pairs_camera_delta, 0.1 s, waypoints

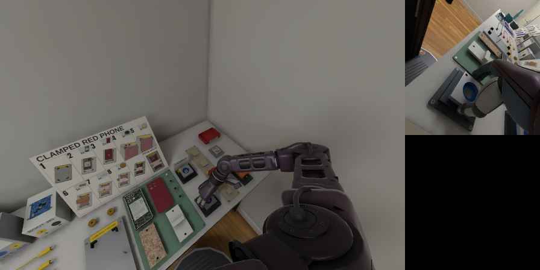R 24 289 603, -1 72 70, -79 42 -44, 51, tips 12 8 104, 20 71 105, 5 71 104, -8 36 47, -18 35 43. Base. Head -28 44. Camera 657, 0 -72 -70

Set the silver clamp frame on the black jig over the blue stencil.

position x=+2 y=+8 z=+8 rotation rx=+0.2 ry=+0.1 rz=-0.1 grip=-15 thumb thumb_x=+5 thumb_y=+51 thumb_z=-21 index index_x=-2 index_y=-28 index_z=-6 middle middle_x=-1 middle_y=-26 middle_z=-8 ring ring_x=+0 ring_y=+0 ring_z=+0 little little_x=+1 little_y=-1 little_z=+1 | base forward=+0 left=+0 turn_left=+0.0 | head pan=+0.2 tilt=+0.0
